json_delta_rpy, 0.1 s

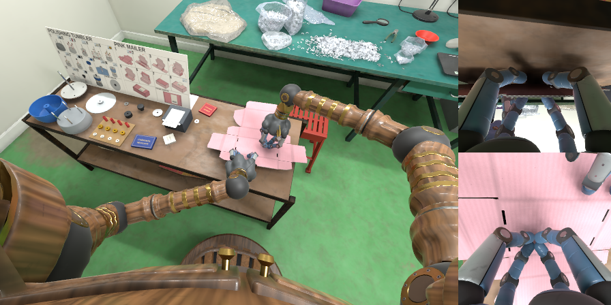R 666 -101 42, -18 15 -97, 73 69 -3, 7, tips 0 -14 176, 13 0 175, 0 13 175, -13 0 176. L 553 10 48, 73 -3 -68, -45 73 -52, 48, tips 0 34 179, 34 0 179, 0 -34 179, -34 0 179. Base. Camera 103 9 855, 51 7 -85, 14 -99 0

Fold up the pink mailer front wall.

{"right": {"position": {"x": -1.1, "y": -0.3, "z": -8.4}, "rotation": {"roll": 0.0, "pitch": -0.3, "yaw": 0.1}, "grip": 0.02, "ring": {"ring_x": -1.0, "ring_y": -0.1, "ring_z": 0.9}}}
